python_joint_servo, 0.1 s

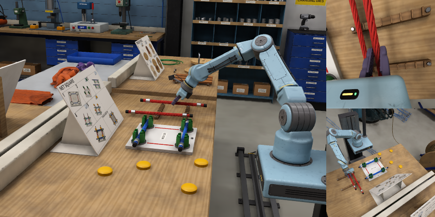R joints 74 54 58 98 129 -27 14, 588 -337 74, 58 0 -81, -1 -100 0, 15. Torso joints 522. Camera 388 1427 616, 14 -94 -31, -99 -16 4
arm.servo_j([1.297, 0.944, 1.011, 1.714, 2.260, -0.479, 0.243])
arm.gripper.move(0.015)
torso.move(0.522)

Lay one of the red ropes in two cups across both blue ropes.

arm.servo_j([1.231, 0.834, 0.953, 1.821, 2.219, -0.386, 0.359])
arm.gripper.move(0.008)
